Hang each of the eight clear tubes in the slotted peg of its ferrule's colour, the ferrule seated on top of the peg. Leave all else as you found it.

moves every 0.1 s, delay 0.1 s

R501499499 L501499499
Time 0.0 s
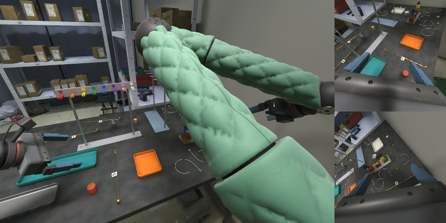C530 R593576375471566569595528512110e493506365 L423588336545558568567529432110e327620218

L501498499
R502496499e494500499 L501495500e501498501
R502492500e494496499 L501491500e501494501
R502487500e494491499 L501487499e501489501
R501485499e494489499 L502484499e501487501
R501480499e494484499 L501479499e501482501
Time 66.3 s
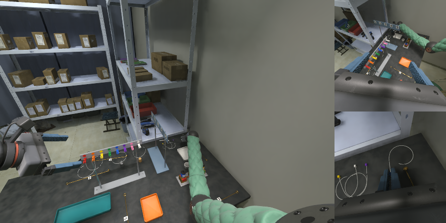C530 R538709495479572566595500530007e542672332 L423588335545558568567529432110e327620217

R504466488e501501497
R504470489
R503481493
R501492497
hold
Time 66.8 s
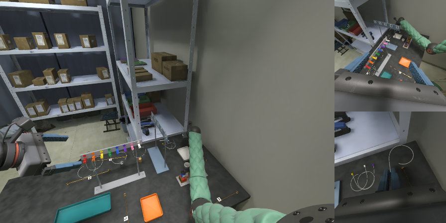C530 R539696490479572566595500530007e542675329 L423588336545558568567529432110e327620217

hold
hold
hold
R499495488505495499500
R497492475510490497500
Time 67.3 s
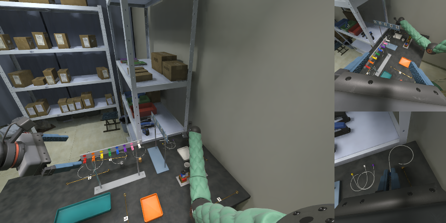C530 R539696490479572566595500530007e542674329 L423588335545558568567529432110e327620217

R495489458516484493500
R493484446520478489500e537530443
R493483435520474483500e553528438
R495482431517473477500e564519443
R495485429510471472500e571508456
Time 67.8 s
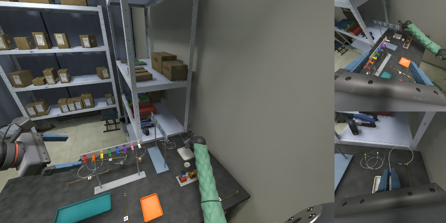C530 R536689465467557575577470556007e557687305 L423588336545558568567529432110e327620218

R496487429503470468500e576497471
R496488429499469468500e577488483
R494488427497468469500e576482490
R489488426496467472500e570478496
R482487427495467475500e560475504
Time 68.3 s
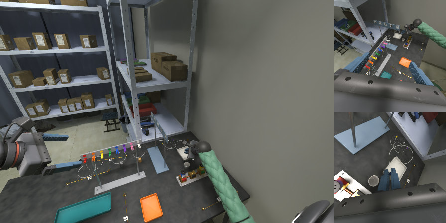C530 R533683429466573559513441580007e594686288 L423588336545558568567529432110e327620218

R472485429496467478500e548475512
R463483435497467481500e534478521
R453481445498468485500e517482532
R445477455500468488500e502485543
R438472466502468490500e488487552
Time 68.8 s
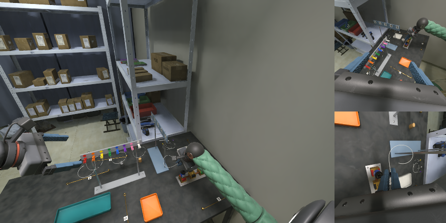C530 R515675398467587538450450571007e616675293 L423588337545558568567529432110e327620218

R435468476503468492500
R435465484504469495500
R434463487505470496500
R435462488506472496500
R435461489506474496500
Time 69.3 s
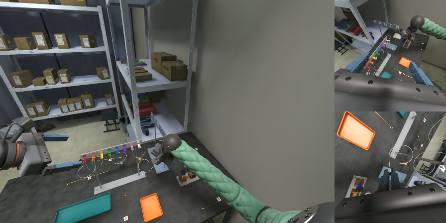C530 R482660387461589525416455530007e605670319 L423588336545558568567529432110e327620218

R436462489507475495500
R438465490509475492500
R440469490513475486500e432479548
R447476491516477480500e432472547
R455483495516480478500
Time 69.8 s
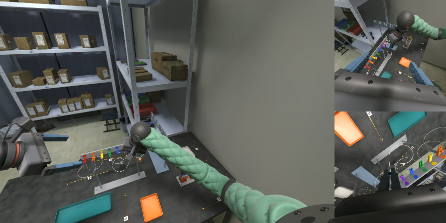C530 R451643382467591524406470483007e577661344 L423588336545558568567529432110e327620218

R465490501514484478500
R478497505509489485500e469472527
R489500508504495493500e487480518
R498501507e499486511
R501500504500500500500e502488509
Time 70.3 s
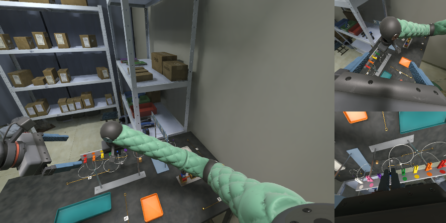C530 R437641384486593535408500461007e558647361 L424588336545558568567529432110e328620218

Re501492506
hold
R500499499
hold
hold
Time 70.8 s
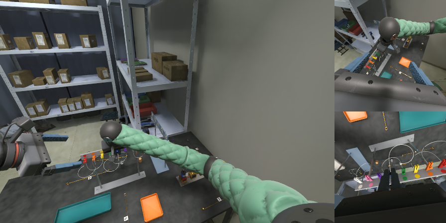C530 R437641385486593535408500461007e559644363 L424588336545558568567529432110e328620217

hold
R503499500
R504499500
hold
hold
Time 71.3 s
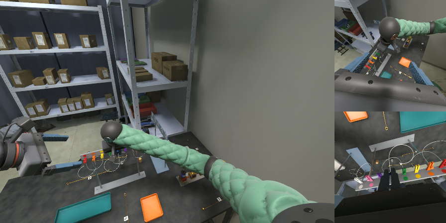C530 R437641385486593535408500461007e559644363 L424588336545558568567529432110e328620218

hold
R499499504
R498499509
R497499511
R497499510
R498500508
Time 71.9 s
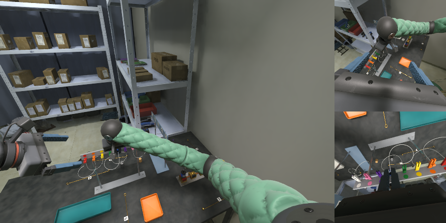C530 R436641388486593535408500461007e559643364 L424588336545558568567529432110e328620218

R499501506
R500502503
R501502500500499500512
hold
hold
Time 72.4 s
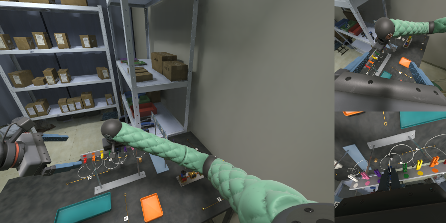C530 R435643390486593535408500461007e558643364 L424588336545558568567529432110e328620217

R501499500
hold
hold
hold
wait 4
R503489495500501501500
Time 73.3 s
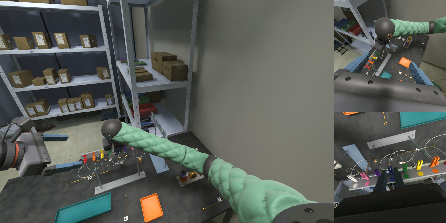C530 R435643390485593535408500461019e558643364 L424588336545558568567529432110e328620217

R506481491e500489508
R513477488501503503500e508489508
R522479491502506506500e518496502
R534485511504513514500
R542487536505521522500
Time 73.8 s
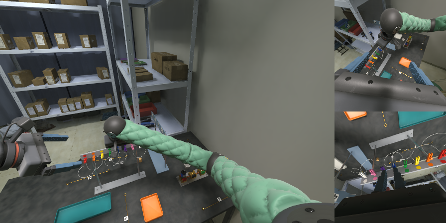C530 R441635387482591537406495466019e563640366 L424588336545558568567529432110e328620218

R545487553501529527500
R540484557495533529500
R535481560491535530500e516519480
R533480559488534529500
R534478559488530527500
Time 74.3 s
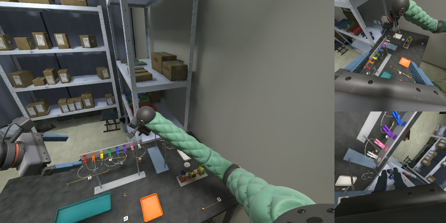C530 R460627414464580548415451519019e581649356 L423588336545558568567529432110e327620217

R537478560488528525500
R540481558490526523500
R545484559490527524500e492509494
R549491557491527524500e494510491
R550498554492528524500e491513489
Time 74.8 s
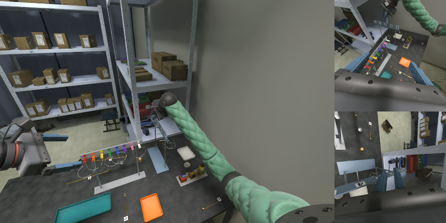C530 R480618444454572552463432563019e580655350 L423588336545558568567529432110e327620217

R548511553493529524500e485518484
R545524552494531525500e478523480
R534540547495530524500
R523553541496528523500
R511560536497525522500
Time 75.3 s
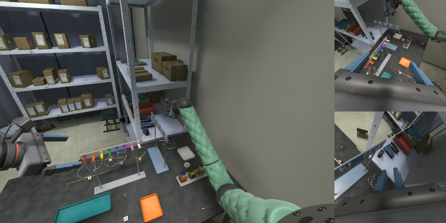C530 R501630471455560566528439574019e573665341 L423588336545558568567529432110e327620217

R505563533497523521500e454522476
R502567529495521521500e455516481
R502570523491519520500e456510486
R504571516485518517500e459503493
R507573510480517515500e464498501
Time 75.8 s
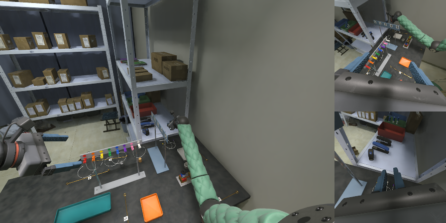C530 R505663486461553575572466561019e553675328 L423588336545558568567529432110e328620217

R509574506478516512500e469494506
R508570503478515509500e475491511
R505558504483511506500
R501545505490507504500
R500527505496503501500
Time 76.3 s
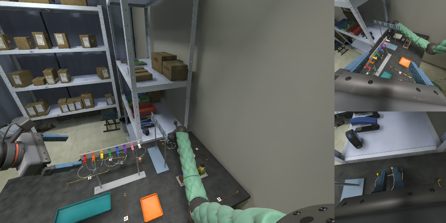C530 R509698490467571563588499547019e541674329 L424588336545558568567529432110e328620217

R499515503
R500506501
R500502500
hold
hold
hold
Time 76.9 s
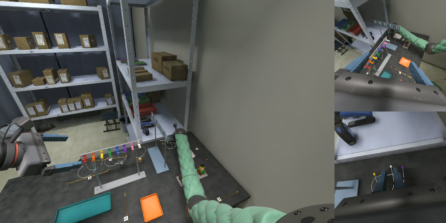C530 R508704491468572562589500546019e539673331 L424588335545558568567529432110e328620217

hold
R500499500
hold
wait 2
R498504505
R495510511
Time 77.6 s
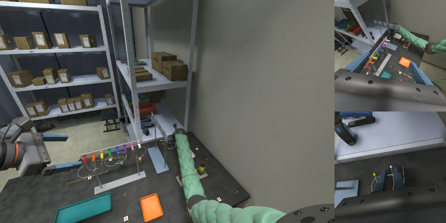C530 R508705491468572562589500546019e539672331 L424588335545558568567529432110e328620217

R493513515
R493514515500499501500
R495512512
R497508507
R498506504
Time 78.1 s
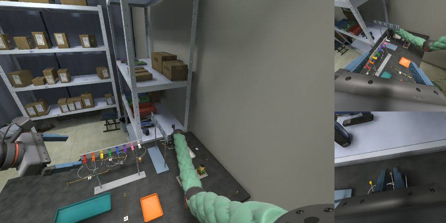C530 R504712498467572561588501547019e537667338 L424588335545558568567529432110e328620217

R498505503
R499504501
R500501500
hold
R501498499500500500488
hold
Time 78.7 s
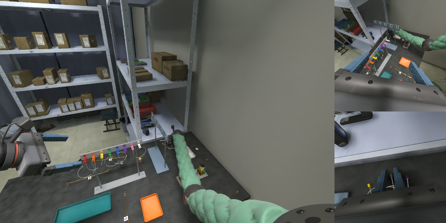C530 R503714500467572561588501547019e536665340 L424588335545558568567529432110e328620217

hold
hold
R500498498
R496497494
R492496489500500500497e498501498
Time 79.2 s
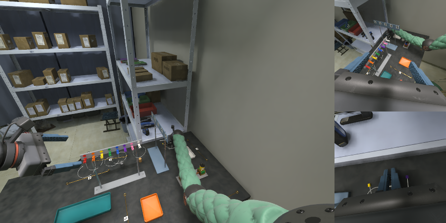C530 R503714500467572561588500547007e536666340 L424588335545558568567529432110e328620217

R489496484500500500505
R489496483
R490491485
R493485489
R496482495
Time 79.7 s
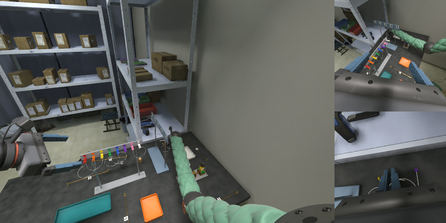C530 R498713493467572561588500547007e534670333 L424588335545558568567529432110e328620217

R499486497
R501491499
R501495499
hold
hold
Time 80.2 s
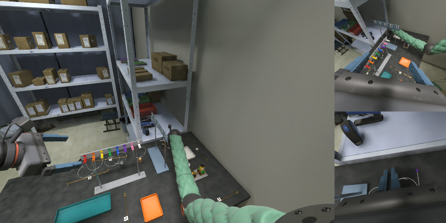C530 R497707492467572561588500547007e533671332 L424588335545558568567529432110e328620217

hold
R503487497
R506475493500499499500
R512465481503498497500e509508490
R518462468506496495500e516518477
R525463454509494492500e524526463
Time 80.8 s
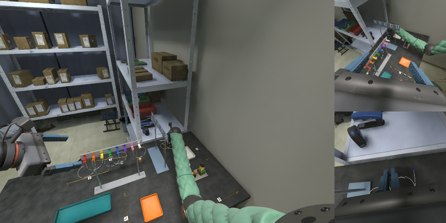C530 R499699488468572562588498548007e535673329 L424588335545558568567529432110e328620217

R527466446512493490500e530528455
R528471441513493489500e535527450
R527472439512493489500e536523449
R526473438511494490500e535520449
R523474438510495493500e532516449
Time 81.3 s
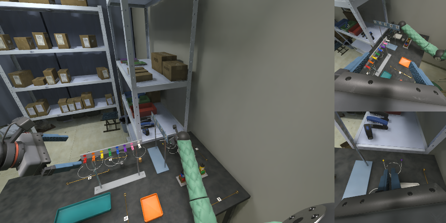C530 R512682462472564572580473554007e551687305 L423588336545558568567529432110e327620218

R522475435509496496500e528515445
R520476435508498499500e523512444
R516478433507499503500e517510440
R510479433507499507500e510507435
R499481431510498515500e502504425
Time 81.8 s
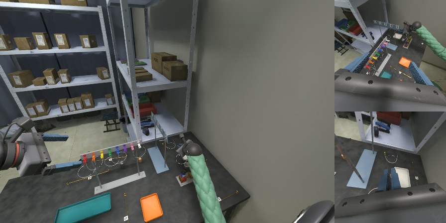C530 R522670429472554579575461553007e565695275 L423588336545558568567529432110e327620218

R486483432513497524500e498501417
R469486440516495533500e501496420
R458487449517493538500e514491435
R450485460516492539500e530490461
R447482470515491536500e548492494
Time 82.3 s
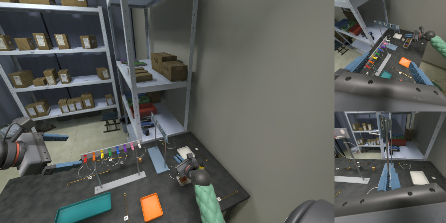C530 R512661399450518585584484552007e567694237 L423588337545557568567529432110e327620219

R444475482512491530500e543497523
R442469493509492524500
R441463503506493517500
R441461508505494512500
R450468512503496507500
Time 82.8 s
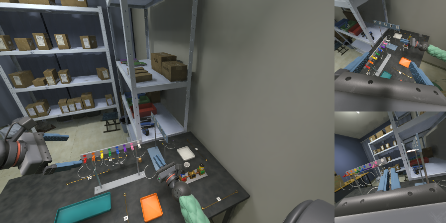C530 R482648391441476577577513563007e577694244 L423588337545558568567529432110e327620219

R462478516502497505500
R476487517
R489495514
R496499508
R499500504
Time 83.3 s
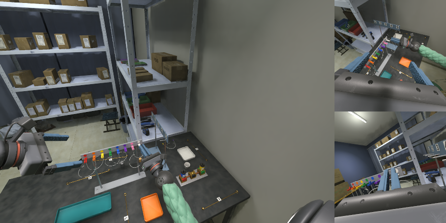C530 R465638398440469573573517567007e563696257 L424588337545558568567529432110e328620219

hold
hold
hold
hold
hold
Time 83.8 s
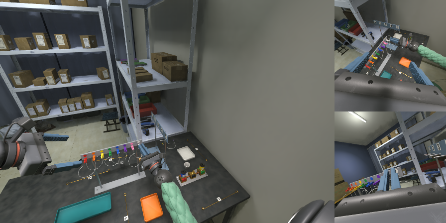C530 R464638399440469573573517567007e562696258 L423588337545558568567529432110e328620219

hold
hold
R502499499
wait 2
R502499500
R500499504500500501500
R498500509
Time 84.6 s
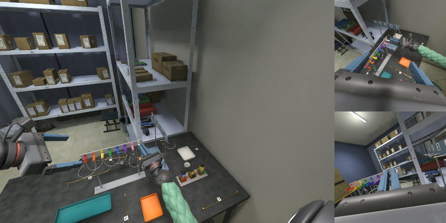C530 R464638399440469573573517567007e562696258 L423588337545558568567529432110e328620219

R496500511
R497500510
R498500508
R499502505
R500503503
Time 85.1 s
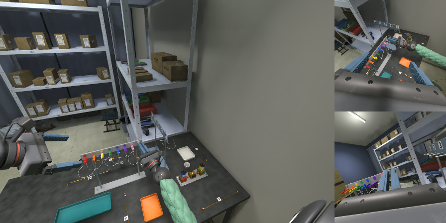C530 R462639404440468573572517567007e561696263 L423588336545558568567529432110e328620219

R501503501500500500512
hold
hold
hold
hold
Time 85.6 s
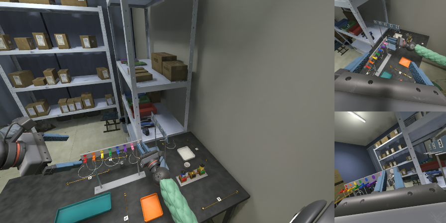C530 R462640405440469573572517567019e563696265 L423588336545558568567529432110e328620219

hold
R502499499
hold
R504498496
R510496488
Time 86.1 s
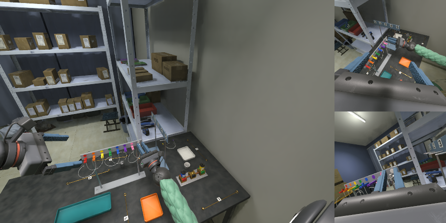C530 R462641405440469573572517567019e563696265 L423588336545558568567529432110e328620219

R516496480
R522498474500500498500
R531505477499501491500e509499469
R545519488496502480500e496499463
R558532501492503469500e490499469
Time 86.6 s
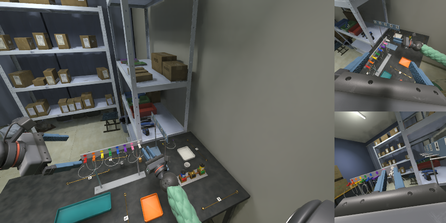C530 R473641395438475574574512566019e567696253 L423588336545558568567529432110e328620219

R564539512488503464500e496499489
R564541522485504463500e503500515
R560540534480505464500e503502539
R555537544478507469500e498502558
R546531553479509477500
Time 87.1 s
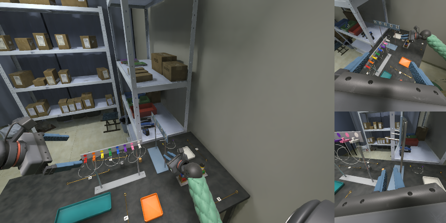C530 R503662406444532577575481563019e569696251 L423588337545558568567529432110e327621219

R537527559482510485500e464499564
R530523564485511493500e455496563
R521521565488511499500e463493560
R517520568491511502500e464489561
R512520569492511503500e450485559
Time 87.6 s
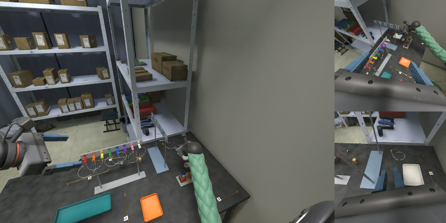C530 R519675436465561571582484554019e557694280 L423588336545558568567529432110e328620218

R506522567493511503500
R500523568493510503500
R497525569494510503500e477474562
R495525568494509503500e468469561
R493526564495509503500e463465558
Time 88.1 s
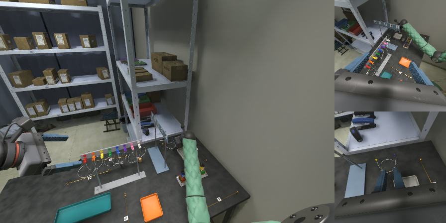C530 R521689471474568568591495540019e539685308 L423588336545558568567529432110e328620218

R491526555496507503500e471466553
R493527539498505501500e488474538
R495523525499503500500e497482527
R497516513
R499508505
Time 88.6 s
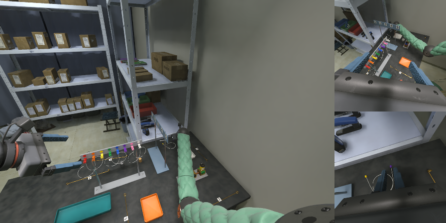C530 R518702492478572566595500532019e529672329 L424588335545558568567529432110e328620217

R499504502
hold
hold
hold
hold
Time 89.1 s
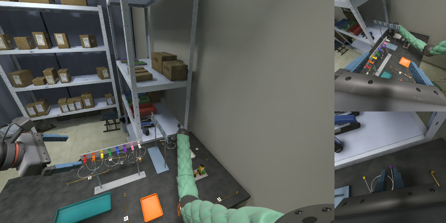C530 R517705493478572566595500532019e529671330 L424588335545558568567529432110e328620217

hold
hold
hold
R500499499
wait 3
R498504505
R496510511
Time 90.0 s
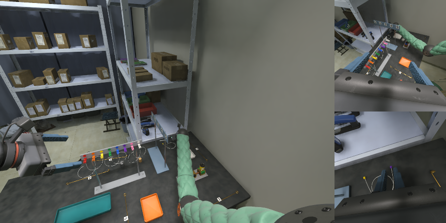C530 R517705493478572566595500532019e529671330 L424588335545558568567529432110e328620217

R495514515
R496514515500499500500
R497511511
R499508508
R499508504
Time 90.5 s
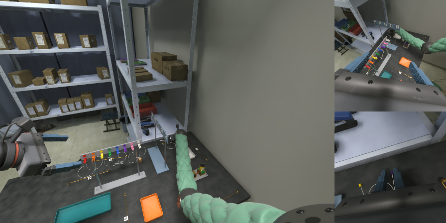C530 R515711500477572566594500533019e529667337 L424588335545558568567529432110e328620217

R499506504
hold
hold
hold
R501499499500500501487
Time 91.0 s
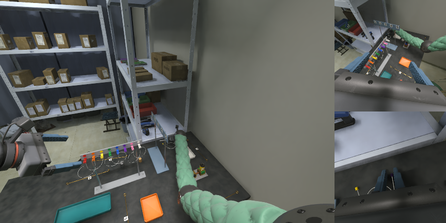C530 R514714502477572566594500533019e529665339 L424588335545558568567529432110e328620217

hold
hold
hold
R502495497
R503489493
